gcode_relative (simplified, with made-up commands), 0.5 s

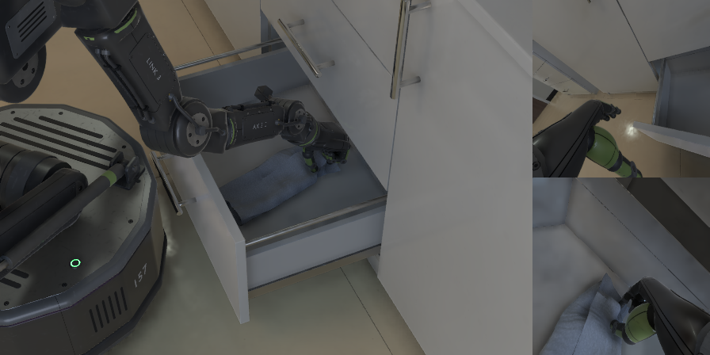R 414 -437 120, 0 1 -100, 84 -55 0, 12, tips 15 28 124, 16 66 125, 7 44 70, -10 41 63, -21 40 57. L 358 -34 394, 0 0 -100, -100 0 0, 96, tips 15 12 123, 21 -106 124, 4 -106 125, -13 -107 122, -28 -104 102. Camera -762 -859 1420, 62 29 -73, 41 -91 -2

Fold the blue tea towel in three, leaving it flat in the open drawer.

T1 G91 G1 X0.2 Y-0.2 Z9.4 A0.0 B0.0 C0.0 S13.4
T1 M100 (thumb) 0.7 -1.2 0.3
T1 M100 (middle) -0.6 -0.3 2.9
T1 M100 (ring) 0.1 -0.3 1.2
T1 M100 (little) 0.6 -0.8 2.0
